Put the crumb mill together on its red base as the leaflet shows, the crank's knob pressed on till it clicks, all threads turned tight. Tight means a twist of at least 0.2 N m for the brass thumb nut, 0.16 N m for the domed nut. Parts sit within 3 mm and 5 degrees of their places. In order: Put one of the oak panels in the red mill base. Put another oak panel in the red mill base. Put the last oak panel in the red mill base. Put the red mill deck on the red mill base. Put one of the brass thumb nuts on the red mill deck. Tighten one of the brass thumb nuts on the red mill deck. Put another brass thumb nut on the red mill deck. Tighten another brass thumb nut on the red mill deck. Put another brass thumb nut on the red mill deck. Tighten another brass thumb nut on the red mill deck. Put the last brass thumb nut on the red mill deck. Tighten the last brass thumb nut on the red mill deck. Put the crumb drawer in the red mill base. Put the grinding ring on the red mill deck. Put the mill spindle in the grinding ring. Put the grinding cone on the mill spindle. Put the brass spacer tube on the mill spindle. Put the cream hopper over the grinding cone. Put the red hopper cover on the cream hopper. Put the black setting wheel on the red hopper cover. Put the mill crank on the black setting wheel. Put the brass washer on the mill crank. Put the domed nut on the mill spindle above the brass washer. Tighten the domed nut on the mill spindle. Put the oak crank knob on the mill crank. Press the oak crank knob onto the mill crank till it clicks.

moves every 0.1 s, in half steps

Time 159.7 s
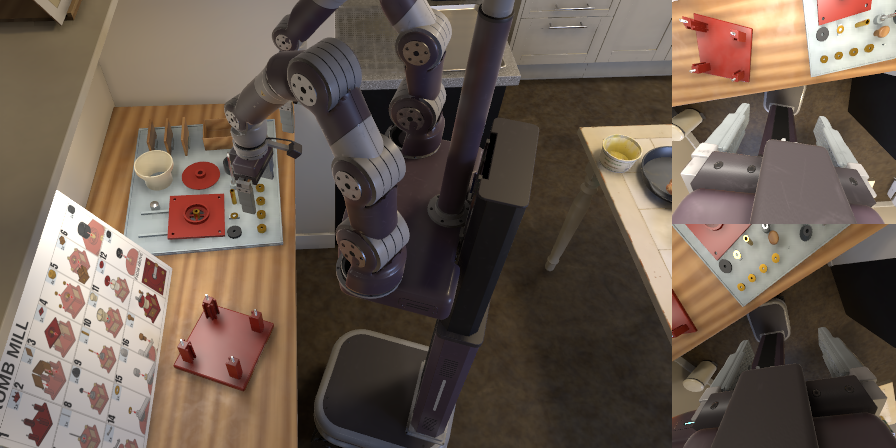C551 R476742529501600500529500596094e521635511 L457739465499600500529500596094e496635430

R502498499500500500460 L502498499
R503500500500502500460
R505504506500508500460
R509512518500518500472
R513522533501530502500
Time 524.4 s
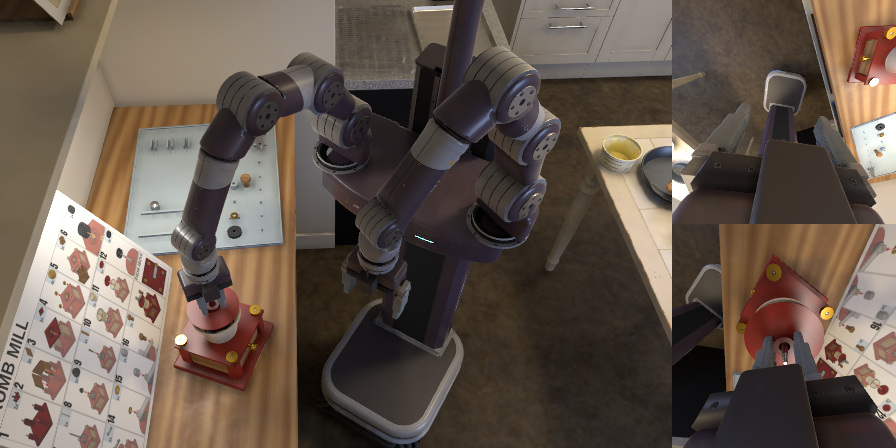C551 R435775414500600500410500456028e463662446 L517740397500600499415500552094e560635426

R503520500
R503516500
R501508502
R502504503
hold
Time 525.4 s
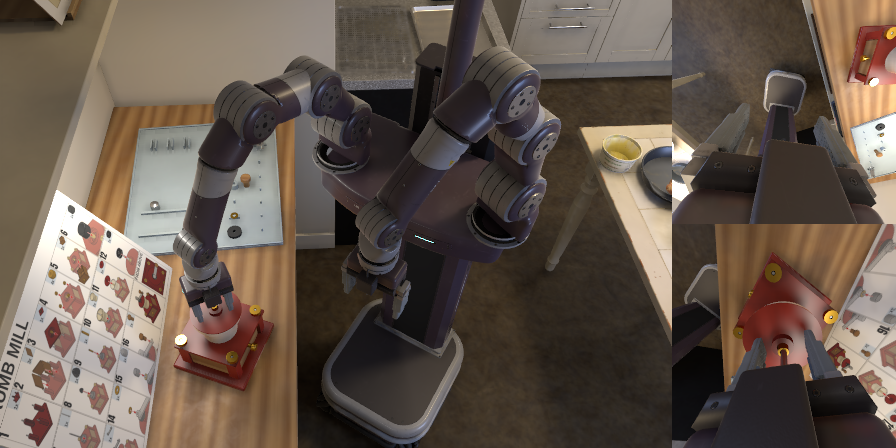C551 R435779414500600500410500456056e462665445 L517740397500600499415500552094e560635426

hold
R501498502
R501492502
R501480502
R504464502
R504446502
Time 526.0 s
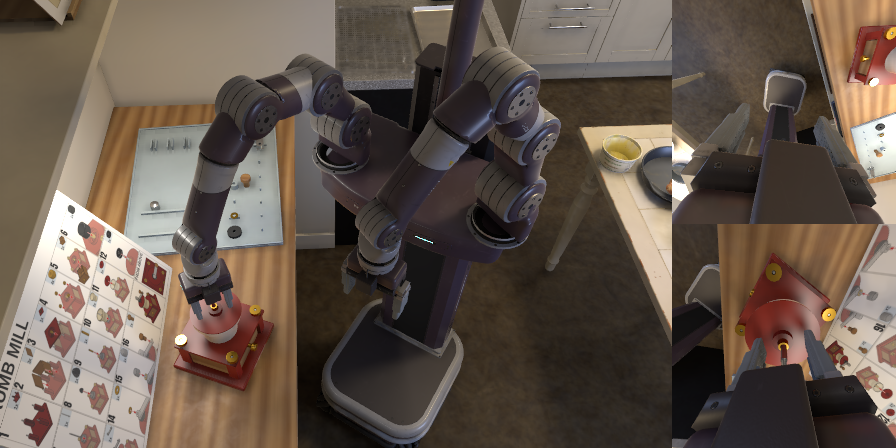C551 R435775414500600500410500456056e464662446 L517740396500600500415500552094e560635426

R503428500
R493440518500504500500
R480478549500510500500
R466514574500516500500
R459536587500522500500
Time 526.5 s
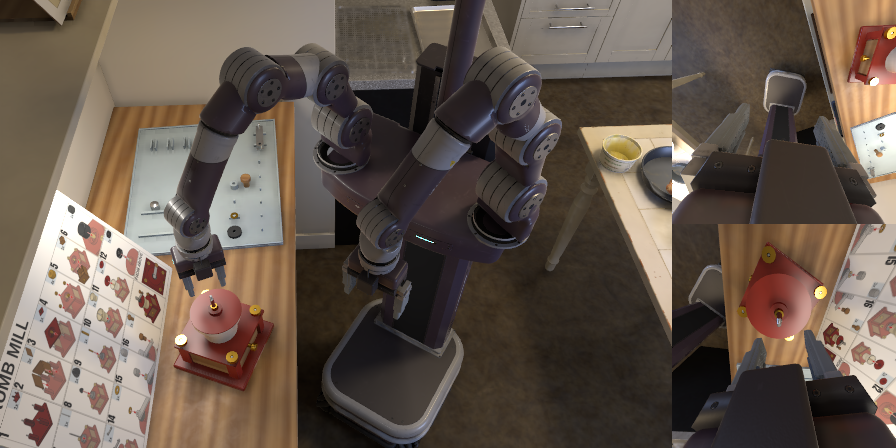C551 R432765421499600499408499460056e464655454 L518740396500600500415500552094e560635426

R454548594502524499500
R451552596503524500500
R451552596501524502500
R452550598501526502500
R454550597501526502500
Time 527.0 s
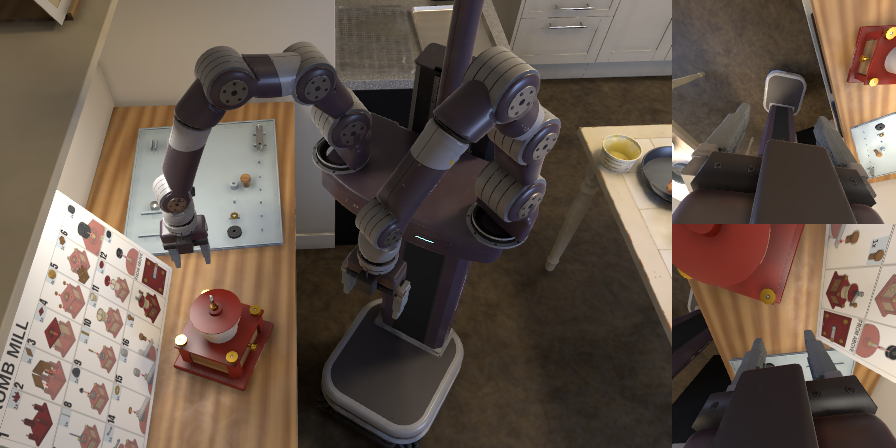C551 R417780450501600500401500485056e450663465 L517740397500600500415500552094e560635426

R456552600501526502500
R457552601501524502500
R463550602502524503500
R470550605502526503500
R477552607501526502500
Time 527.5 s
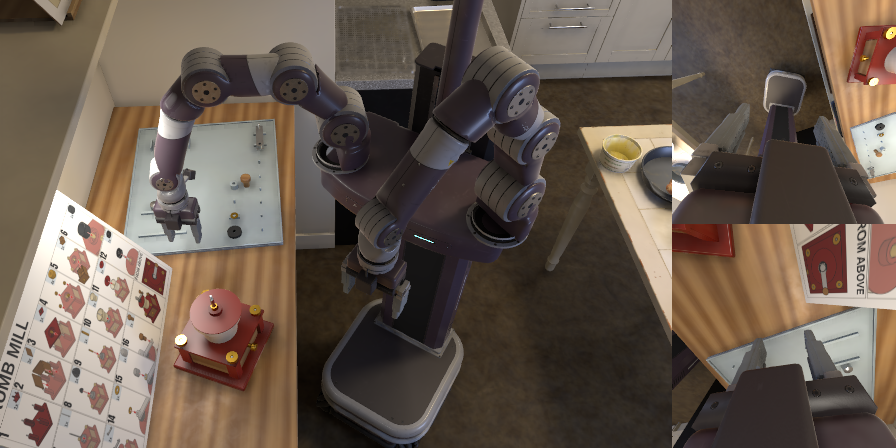C551 R406795477500600499400501509056e438675482 L517740397500600499415500552094e560635426

R482550605501524502500
R492546600501522502500
R499540587501520502500
R503532569501516502500
R505522549504512502500
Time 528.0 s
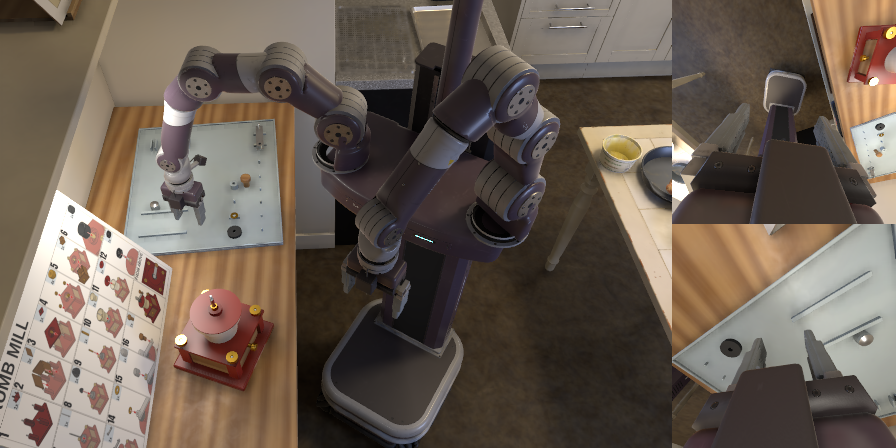C551 R403807502500600499404501528056e433686499 L517740397500600499415500552094e560635426

R505512529
R503506513501502502500
R501500504
R501498502
hold
hold
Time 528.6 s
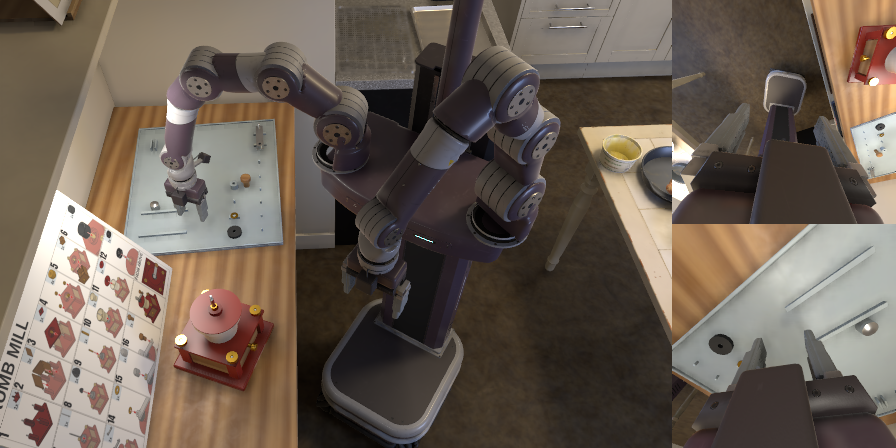C551 R404809506500600500405500531056e433688501 L517740397500600499415500552094e560635426

B499504500
B496516499
B493531498
B491543498
B489548498
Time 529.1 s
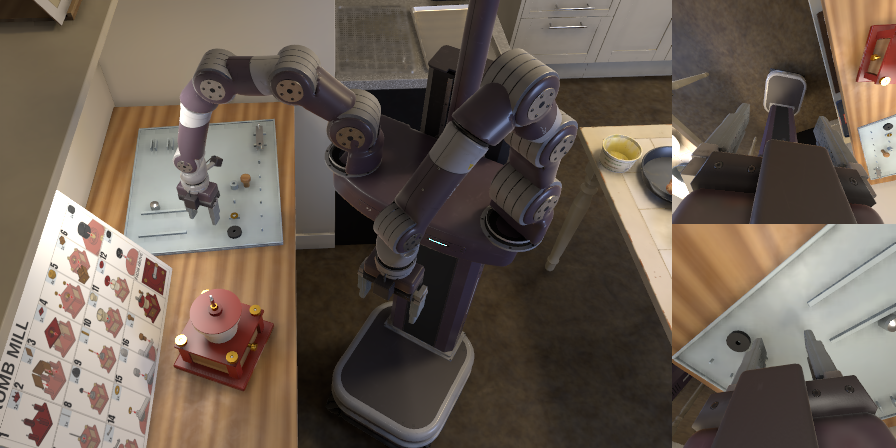C551 R415810503500600500405500531056e445687498 L528740393500600499415500552094e572635421

B489546498
B492535498
B496521499
hold
hold
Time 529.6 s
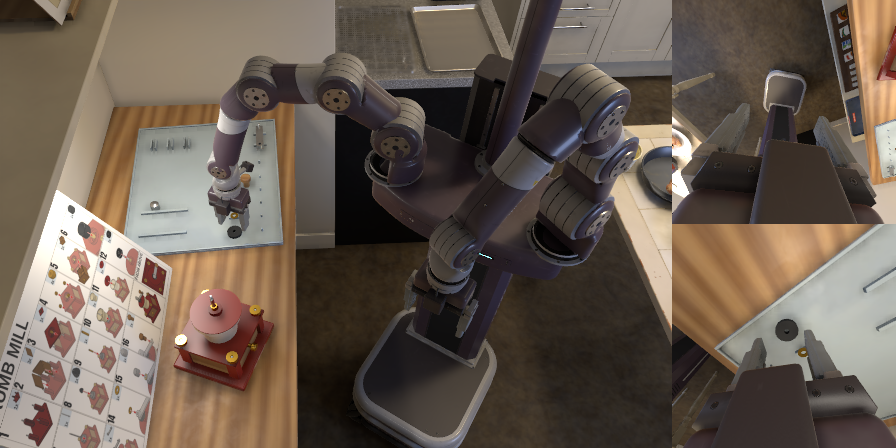C551 R433808497499600500405499532056e460688493 L545739387499600500415499553094e587635416

hold
hold
hold
hold
hold
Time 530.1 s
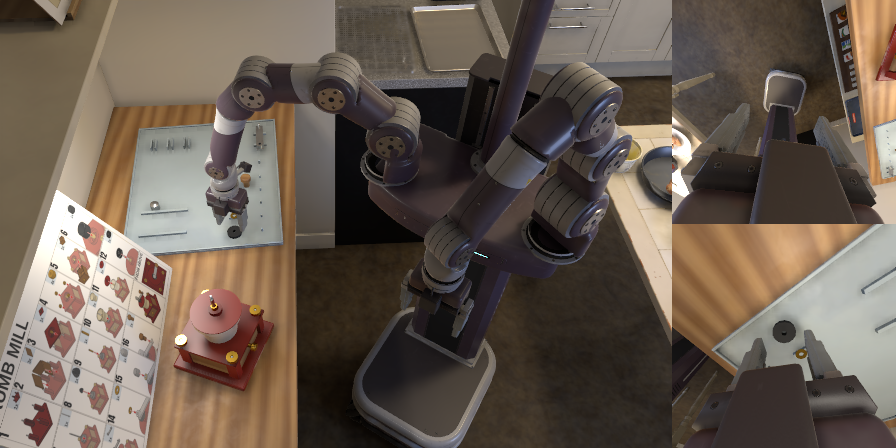C551 R431809498499600500405499532056e460688493 L544740387500600499415500553094e587635416

hold
hold
hold
hold
hold
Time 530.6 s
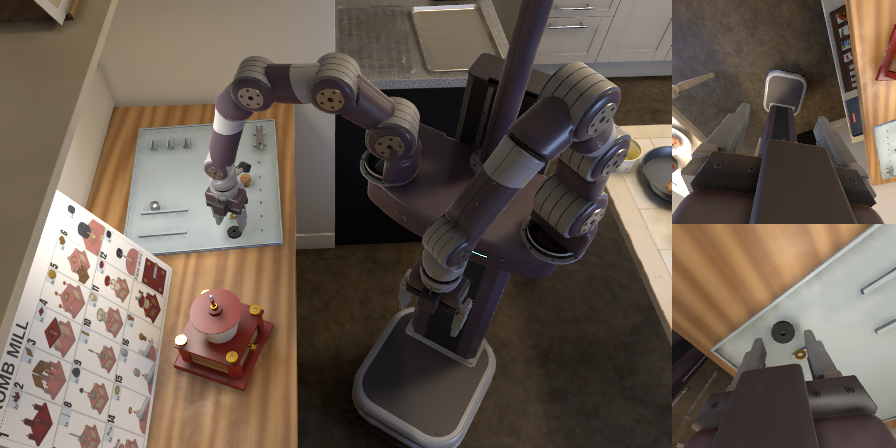C551 R431809498500600500405500532056e460688493 L543740388500600499415500553094e587635416

hold
hold
hold
hold
hold
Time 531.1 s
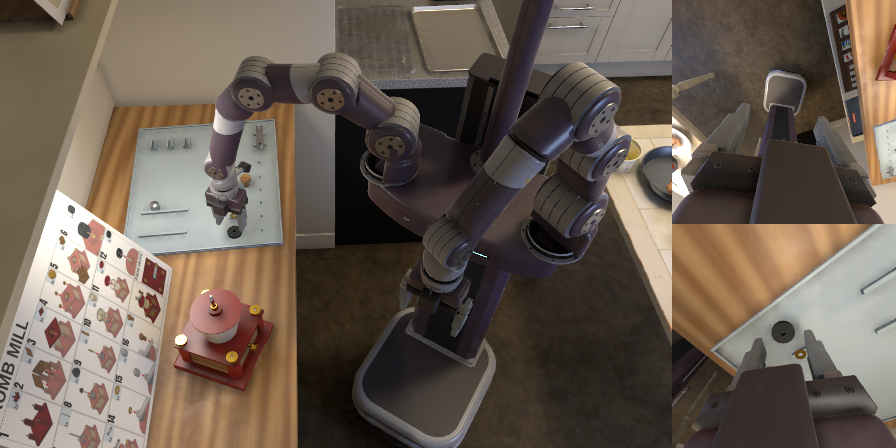C551 R431809498500600500405500532056e460688493 L543740388500600499415500553094e587635416

hold
hold
R504498499
hold
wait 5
R503502500500496500500
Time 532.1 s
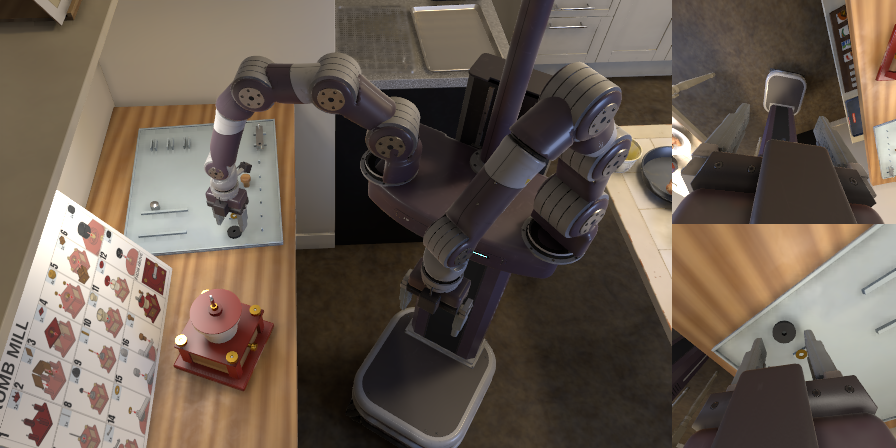C551 R431809498500600500405500532056e460688493 L543740388500600499415500553094e587635416

R503508500500488500500
R504518502500478500500
R504530502500470500500
R502534503500476500500
R502530503500488500500
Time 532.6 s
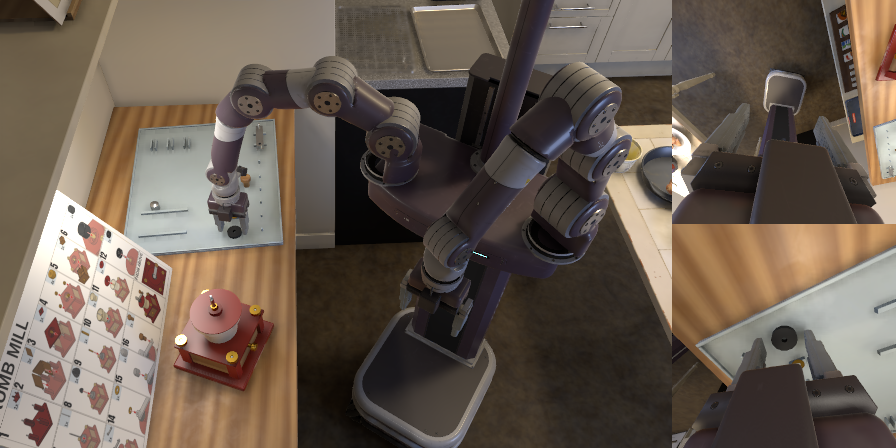C551 R431816498500600500401500513056e459694494 L543740388500600499415500553094e587635416

R503520500
R503508500501498502500
R503500500
hold
hold
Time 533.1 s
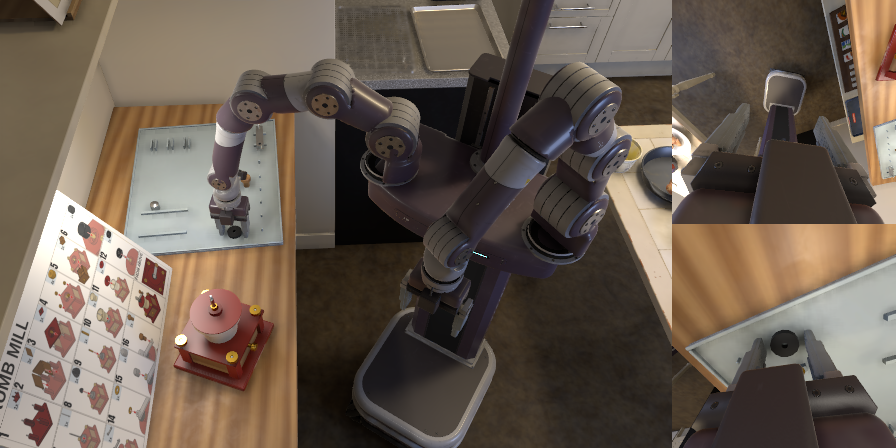C551 R432819498500600500401500510056e458697494 L543740388500600499415500553094e587635416

hold
R503498500500500500460
R503498500500500500460
R503498500500500500460
hold
R500496500
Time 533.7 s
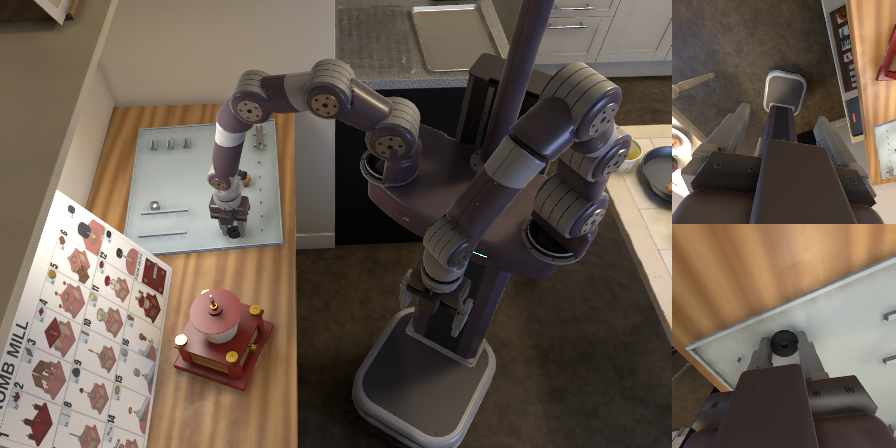C551 R432819498500600500401500510038e458697494 L543740388500600499415500553094e587635416

R500492500
R503480498
R505466494
R506454475500494500500
R506448449500486500500
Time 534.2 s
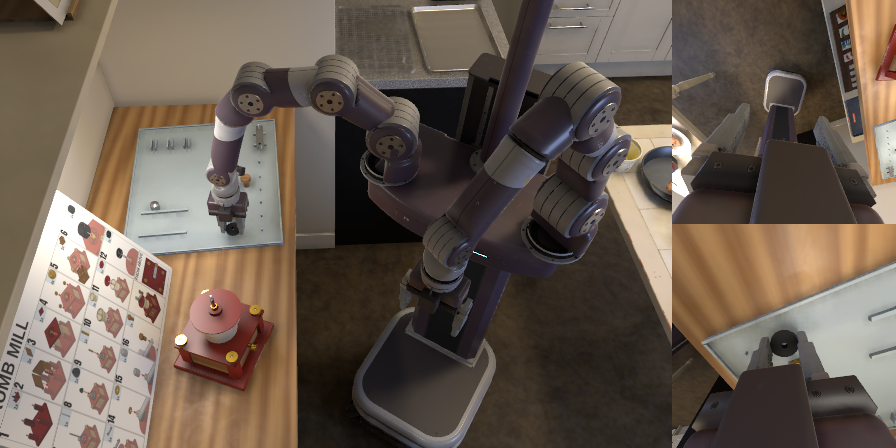C551 R432811494499600501400499507038e459690491 L543740388500600499415500553094e587635416

R509442430499480498500
R511434416499476498500
R511430410499474498500
R510430409499472498500
R510430409499472498500
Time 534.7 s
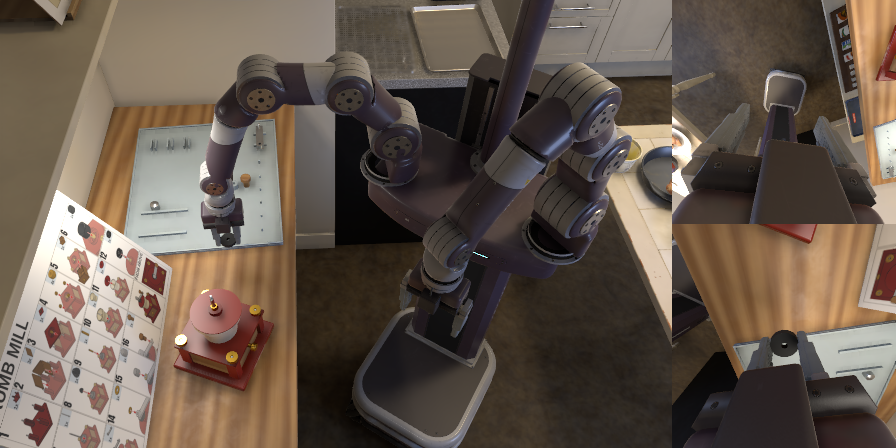C551 R434793471499600501401500483038e465675476 L543740387500600499415500553094e587635416

R512426407499472498500
R512426407499472498500
R512428407499474498500
R510428406497474500500
R512428407497474500500
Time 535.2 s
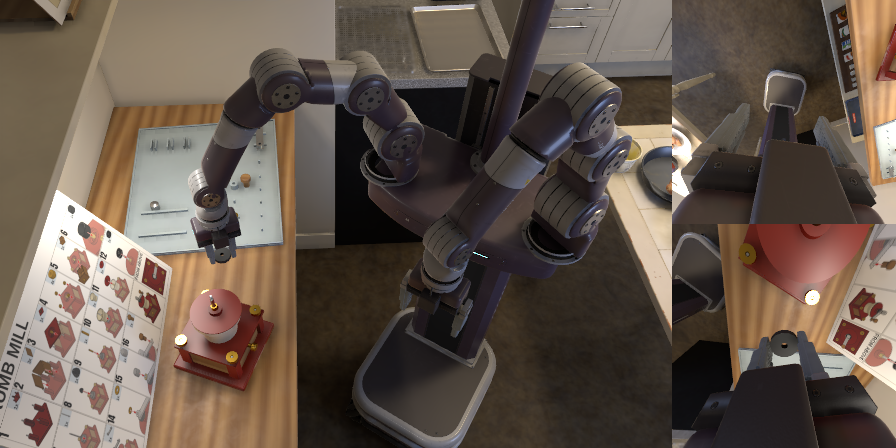C551 R436773445499600501409499459038e475661462 L543740387500600499415500553094e587635416

R510428409499476498500
R510428409499476498500
R510442406499476498500
R511464403499478498500
R510488411499480498500
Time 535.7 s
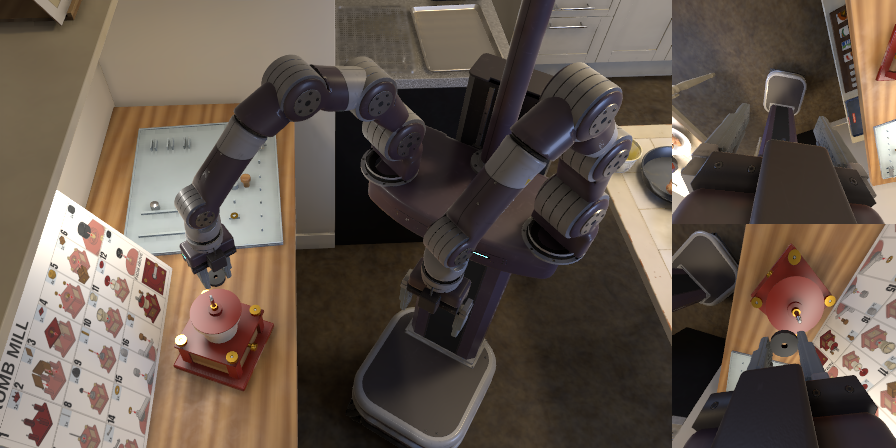C551 R438759420500600501420500440038e482657451 L543740388500600499415500553094e587635416

R509508430497484500500
R506516452497490500500
R505510474498494501500
R504504489
hold
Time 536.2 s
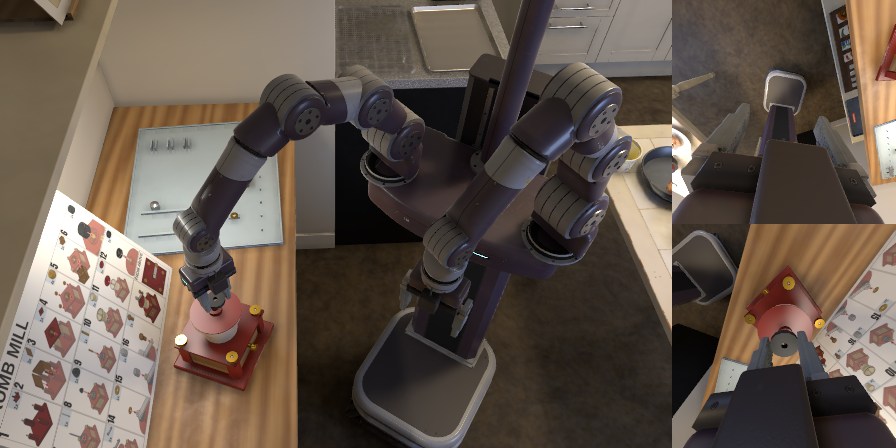C551 R438762410500600500424500435038e482661444 L543740387500600499415500553094e587635416

hold
R502498499
hold
hold
hold
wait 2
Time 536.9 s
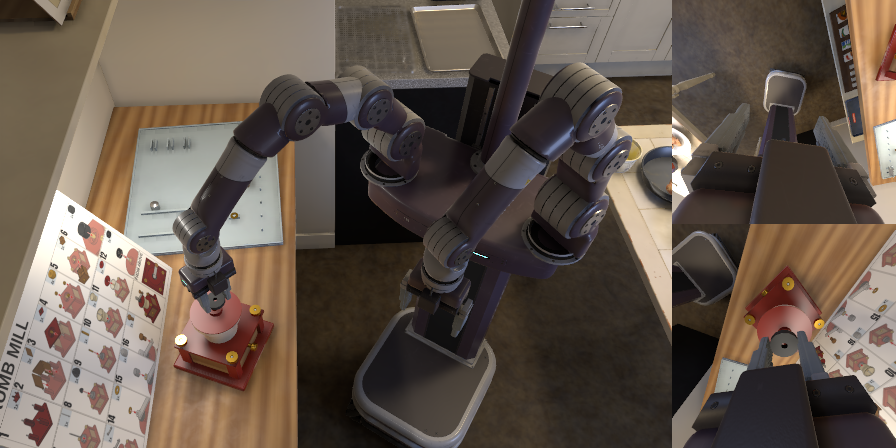C551 R438762410500600500424500435038e482661444 L543740387500600499415500553094e587635416

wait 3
R501498504
R497498510
R491500517
R486500521
R488500517
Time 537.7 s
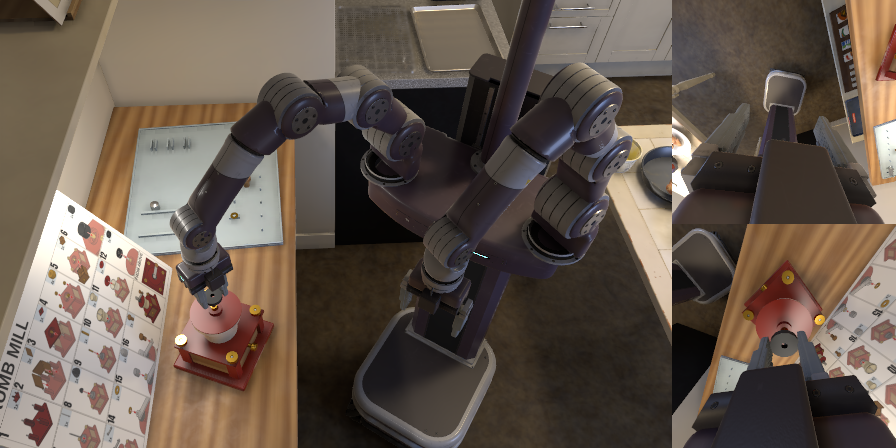C551 R436763413500600500424500435038e481662445 L543740387500600499415500553094e587635416

R495500509
R499500506
R502502503
R504508502
R503514500
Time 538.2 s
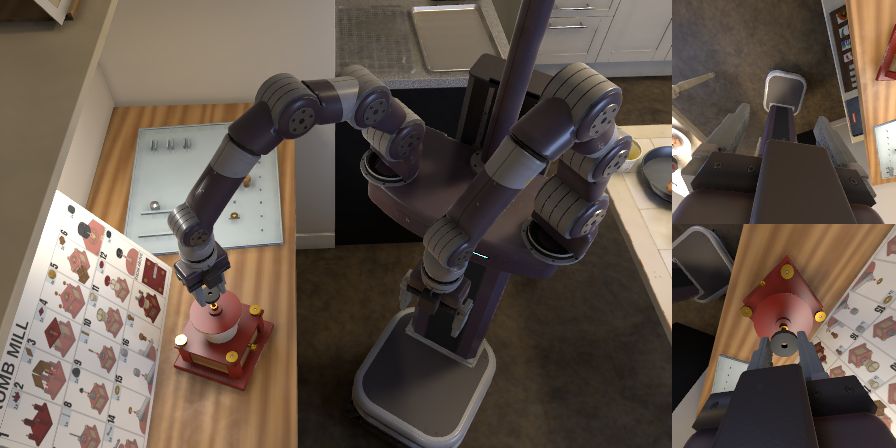C551 R435764415500600500424500435038e480663446 L543740387500600499415500553094e587635416

R503516500
R503514500
R503510500
R503504500
hold
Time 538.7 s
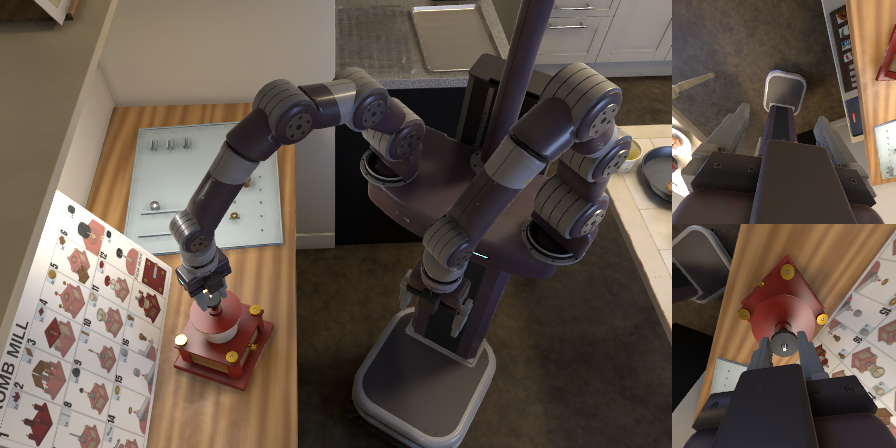C551 R435768414500600500424500435038e479665445 L543740387500600499415500553094e587635416

hold
R501500502
R501502502
R503506500
R504510502
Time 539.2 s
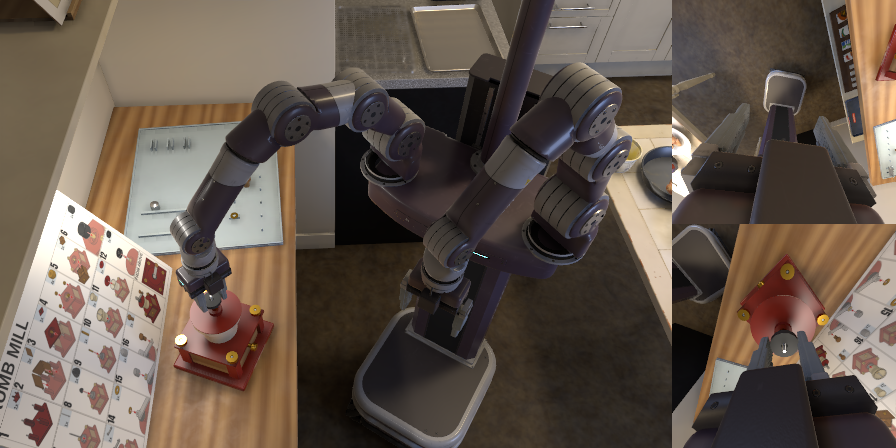C551 R435769414500600500424500435038e478665445 L543740387500600499415500553094e587635416

R504514502
R504514502
R503512500
R503512500
R503508500
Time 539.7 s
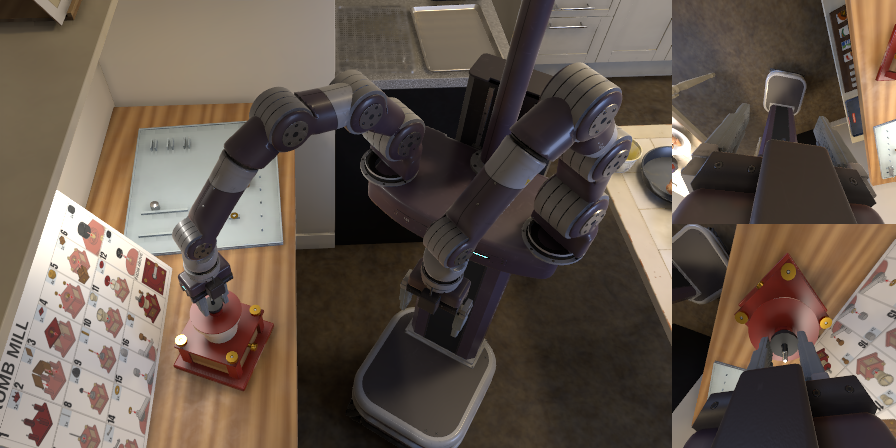C551 R435774415500600500424500435038e477668444 L543740387500600499415500553094e587635416

R503502500
hold
hold
R503500500500500500510
hold
hold
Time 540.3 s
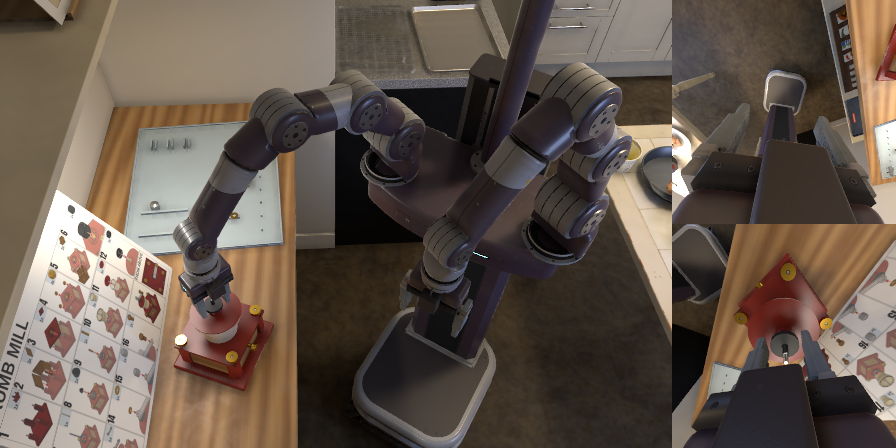C551 R435774414500600500424500435048e477668444 L543740387500600499415500553094e587635416

R501498502
R502494503
R504490502
R503478500
R503460500
R500448510
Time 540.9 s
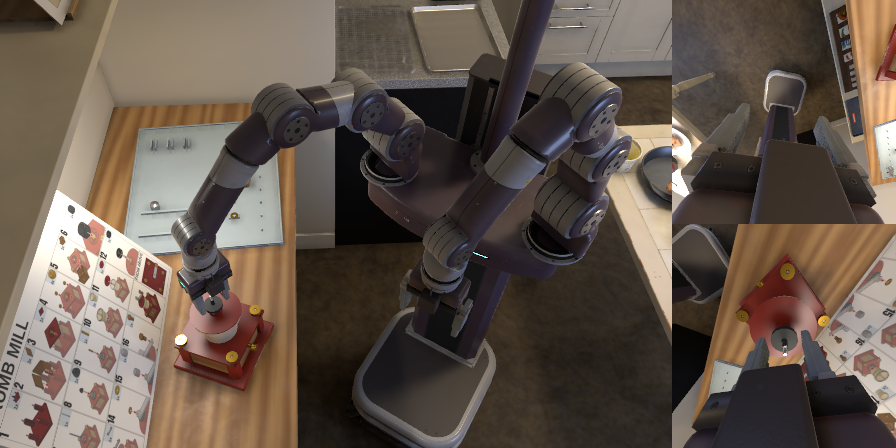C551 R435769415499600500424499435048e478665445 L543740387500600499415500553094e587635416

R496440528500502500500
R489456554500506500500
R481490586502508499500
R478516606502510499500
R484528613500512500500
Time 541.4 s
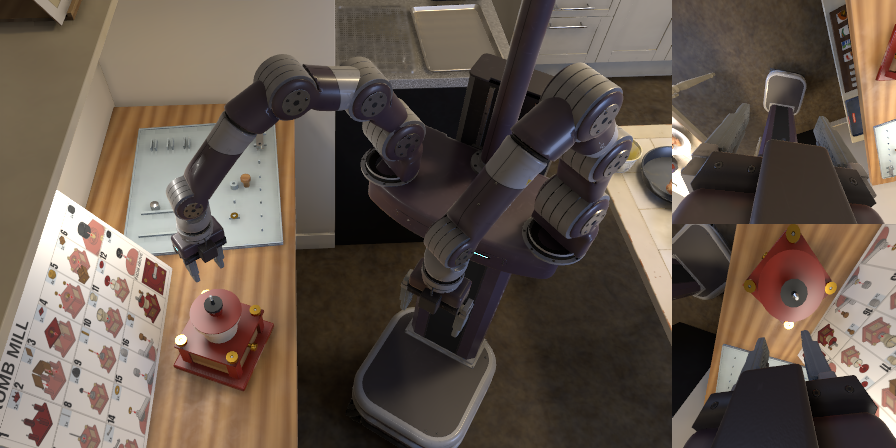C551 R431763432500600500421500439048e478659456 L543740388500600500415500553094e587635416

R491532619501512502500
R496532619503512500500
R504532619503514500500
R505532620503514500500
R508532621502514499500
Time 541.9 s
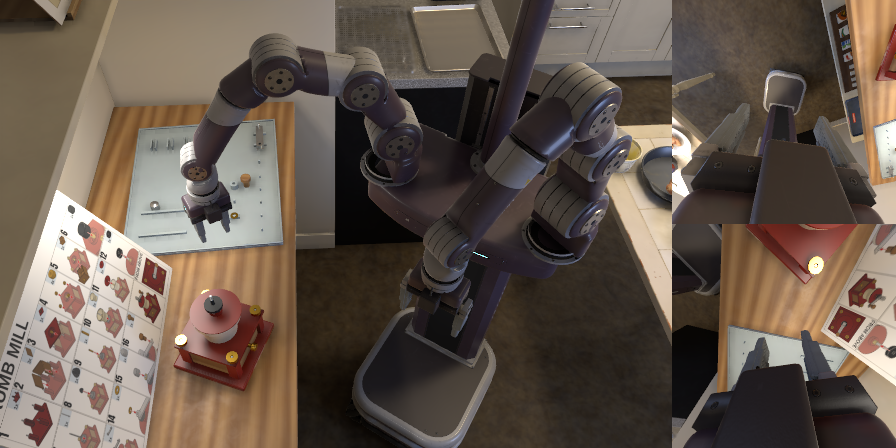C551 R430771461500600499414500449048e473660472 L543740388500600500415500553094e587635416

R508532621500516500500
R509532619501516502500
R511532618503516500500
R511532618503516500500
R511534618503516500500
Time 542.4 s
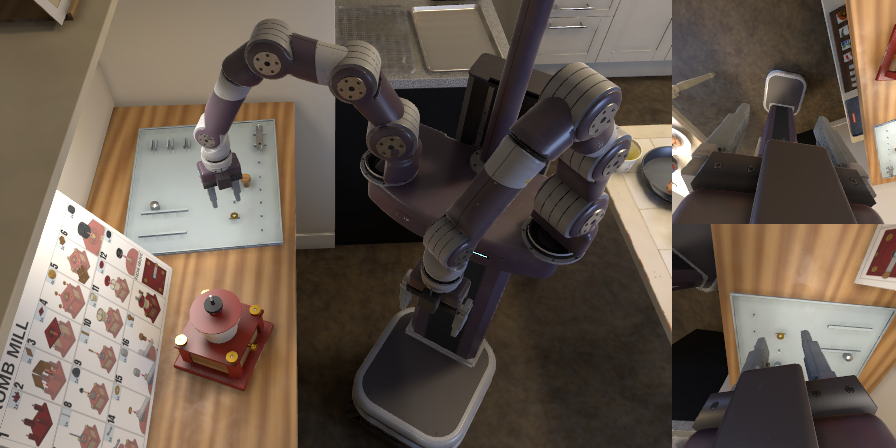C551 R432782497501600499407500463048e470666492 L543740388500600500415500553094e587635416

R514532619503516500500
R515532617503516500500
R515532617503514500500
R515532617503512500500
R515532620504512502500
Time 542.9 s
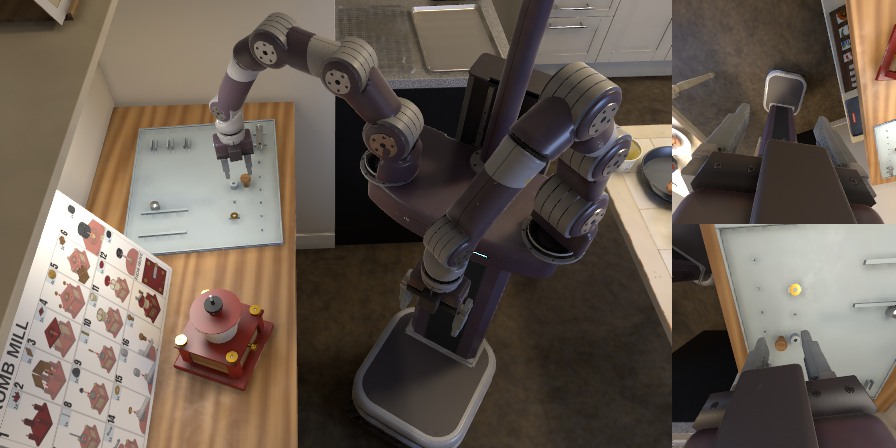C551 R435791529501600499403500477048e470676512 L543740388500600499415500553094e587635416

R516532619504512502500
R516532619503510500500
R518532618503508500500
R518532615503508500500
R517528606
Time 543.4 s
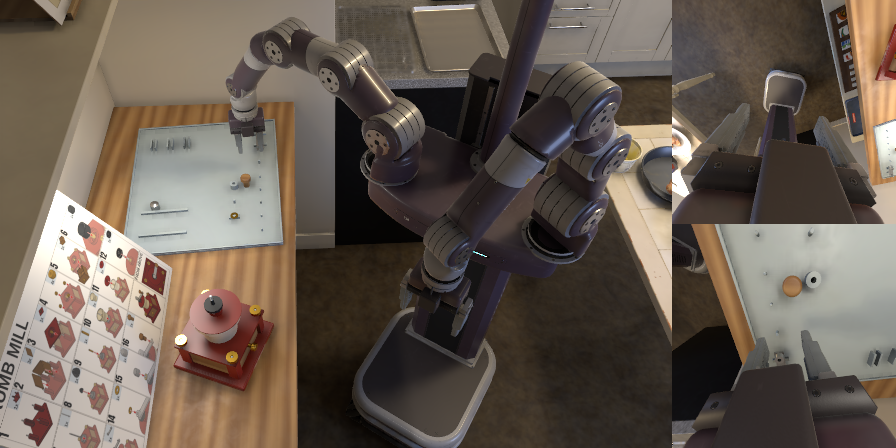C551 R439800562501600499401500486048e474691531 L543739388500600499415500553094e587635416

R515524595503504500500
R510520575
R508514552
R505508529
R503504513
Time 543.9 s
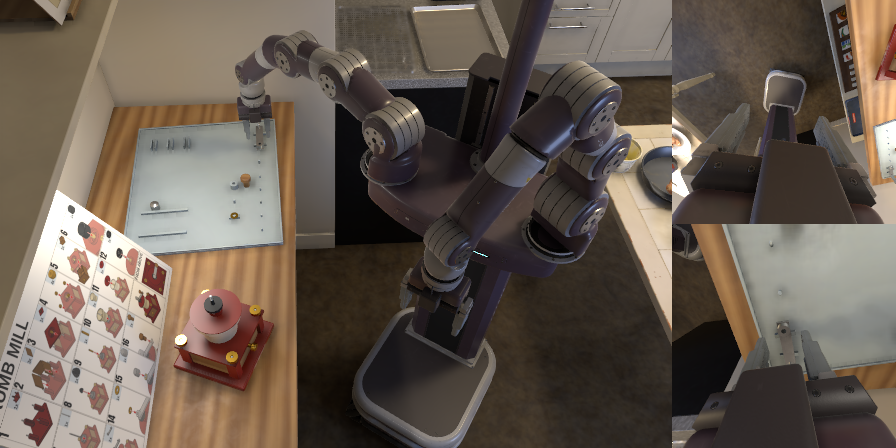C551 R442805579501600499401501488048e478704540 L544739388500600499415500553094e587635416

hold
R500498500
hold
hold
hold
hold
R500498497
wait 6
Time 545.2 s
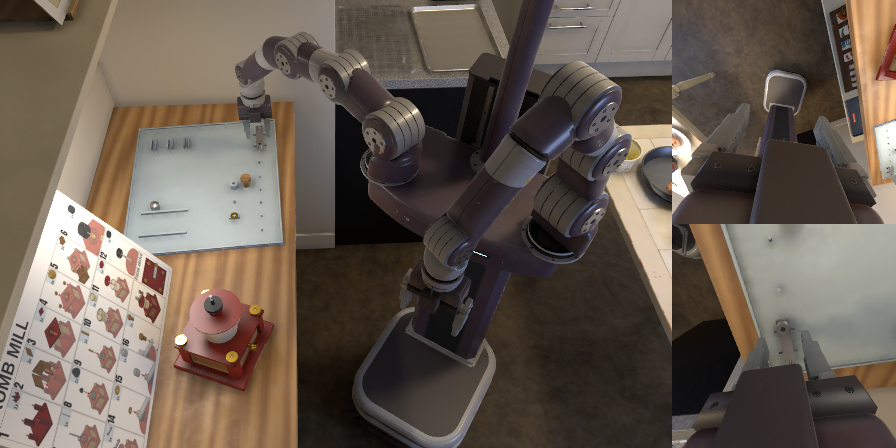C551 R442806580500600500401500488048e478705540 L543739388500600499415500553094e587635416

R502504496500502500490
R504512495
R504526495
R504538495500500503500
R502538496
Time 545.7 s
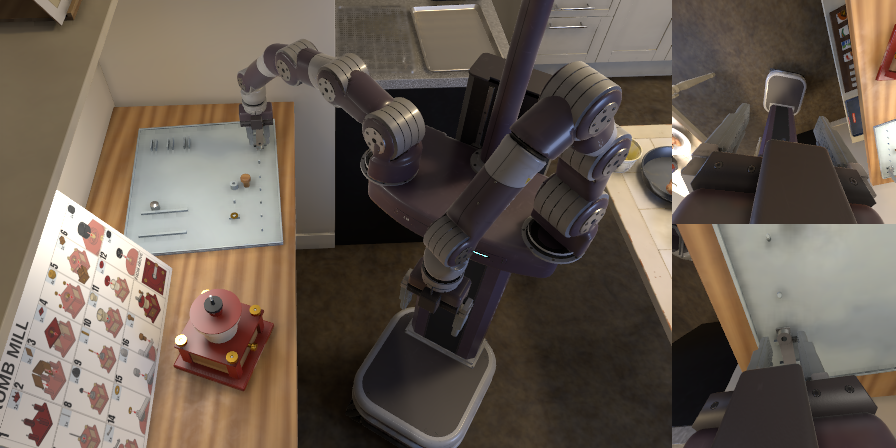C551 R442812580500600500401500489038e478709540 L543739388500600499415500553094e587635416

R502532499
R502522499
R502510499
hold
hold
hold
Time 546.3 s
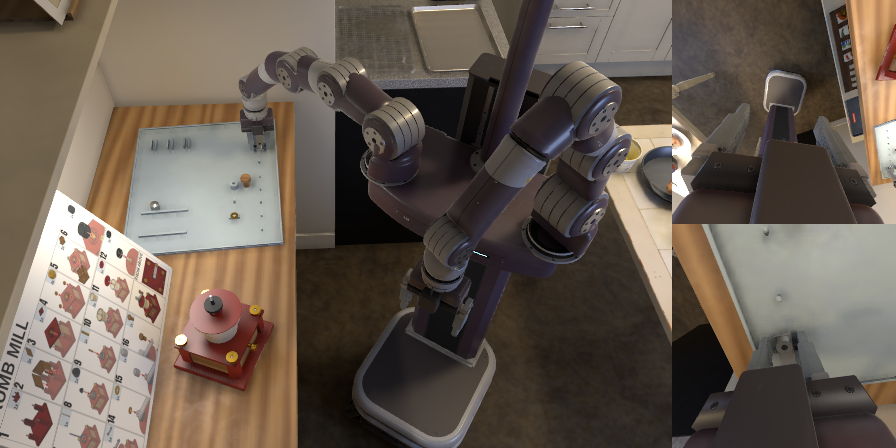C551 R442817580499600500401499489038e478715540 L544739388500600499415500553094e587635416

R503498498500500500462
hold
R502498499
hold
R502496499
R502492499
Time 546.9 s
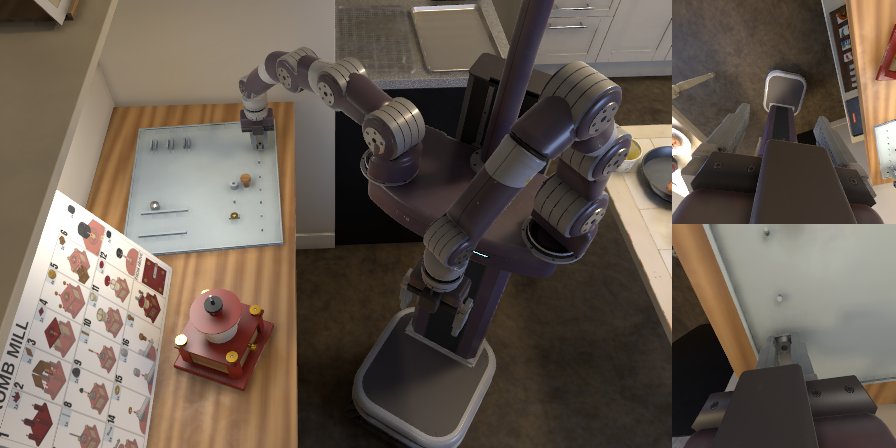C551 R442817580499600500401499489021e478715540 L543739388500600499415500553094e587635416

R501480494500502500500
R501464489500504500500
R500458467500512500500
R498462436499528498500
R496464410499538498500
